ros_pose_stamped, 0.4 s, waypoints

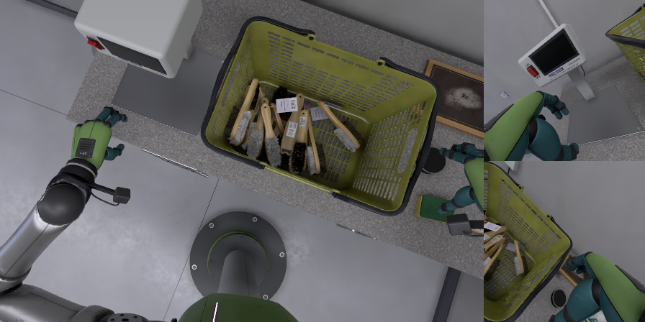R 445 -347 326, -1 0 -100, 100 -2 -1, 96, tips 15 -12 123, 21 106 124, 4 106 125, -13 107 122, -28 104 102. L 462 346 214, 34 -6 -94, -94 -6 -33, 51, tips 15 -14 124, 23 -80 125, 6 -80 125, -10 -40 66, -21 -39 60. Camera 359 52 945, 11 0 -99, 14 -99 1
right_pose: {position: {x: 0.4453, y: -0.3467, z: 0.3259}, orientation: {x: -0.714, y: -0.700, z: 0.001, w: 0.003}}
right_gripper: {position: 0.0960}
right_thumb: {thumb_x: 0.0150, thumb_y: -0.0121, thumb_z: 0.1231}
right_index: {index_x: 0.0211, index_y: 0.1057, index_z: 0.1242}
right_middle: {middle_x: 0.0040, middle_y: 0.1063, middle_z: 0.1253}
right_ring: {ring_x: -0.0125, ring_y: 0.1067, ring_z: 0.1216}
right_little: {little_x: -0.0281, little_y: 0.1044, little_z: 0.1022}
left_pose: {position: {x: 0.4616, y: 0.3459, z: 0.2138}, orientation: {x: -0.714, y: 0.679, z: -0.145, w: 0.097}}
left_gripper: {position: 0.0509}
left_thumb: {thumb_x: 0.0152, thumb_y: -0.0139, thumb_z: 0.1241}
left_index: {index_x: 0.0235, index_y: -0.0797, index_z: 0.1254}
left_middle: {middle_x: 0.0058, middle_y: -0.0800, middle_z: 0.1249}
left_ring: {ring_x: -0.0097, ring_y: -0.0400, ring_z: 0.0664}
left_little: {little_x: -0.0212, little_y: -0.0390, little_z: 0.0597}

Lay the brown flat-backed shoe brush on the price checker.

right_pose: {position: {x: 0.4407, y: -0.3831, z: 0.3260}, orientation: {x: -0.726, y: -0.687, z: 0.002, w: 0.002}}
left_pose: {position: {x: 0.4720, y: 0.3043, z: 0.2236}, orientation: {x: -0.769, y: 0.619, z: -0.154, w: 0.042}}
left_thumb: {thumb_x: 0.0154, thumb_y: -0.0137, thumb_z: 0.1241}
left_index: {index_x: 0.0235, index_y: -0.0793, index_z: 0.1254}
left_middle: {middle_x: 0.0058, middle_y: -0.0800, middle_z: 0.1248}
left_ring: {ring_x: -0.0097, ring_y: -0.0408, ring_z: 0.0660}
left_little: {little_x: -0.0209, little_y: -0.0397, little_z: 0.0594}
